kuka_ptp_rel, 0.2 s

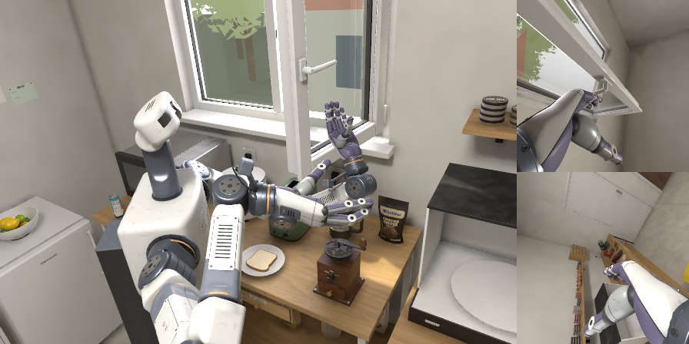R joints 122 67 -70 140 -126 91 6, 459 -231 1644, 87 47 16, 49 -78 -39, 96, tips 15 -12 123, 21 106 124, 4 106 125, -13 107 122, -28 104 102. L joints 54 6 -31 82 54 85 28, 536 187 1626, 2 -4 100, 32 -95 -4, 96, tips 15 13 123, 21 -106 124, 4 -107 125, -12 -107 122, -28 -104 102. Torso joints 941. Base. Camera 312 -879 2041, -2 88 -48, 99 -3 -10

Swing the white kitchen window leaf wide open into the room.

END
